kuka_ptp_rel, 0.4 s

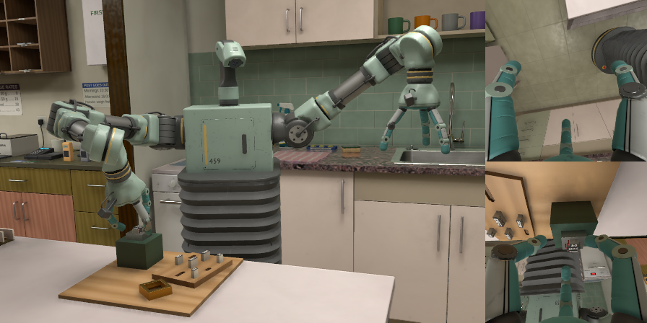R joints 105 33 -110 81 -92 120 -39, 460 -195 127, -48 10 -87, -67 -69 29, 66, tips 0 -43 147, 36 21 147, -34 19 146. L joints -11 128 11 90 -87 107 -117, 396 494 290, 0 0 -100, 0 -100 0, 142, tips 0 82 147, 71 -41 147, -71 -41 147. Torso joints 337. Camera 1620 144 463, -98 -7 -16, -6 100 -3

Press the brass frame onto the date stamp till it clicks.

R: PTP_REL {A1 -1.78, A2 -3.08, A3 3.30, A4 -5.23, A5 -2.22, A6 -7.27, A7 12.05}
R: GRIP(75.0)
R: SET_middle({middle_x -1.0, middle_y 0.1, middle_z 0.0})
L: PTP_REL {A1 0.17, A2 -0.02, A3 -0.04, A4 0.15, A5 -0.03, A6 0.03, A7 0.08}
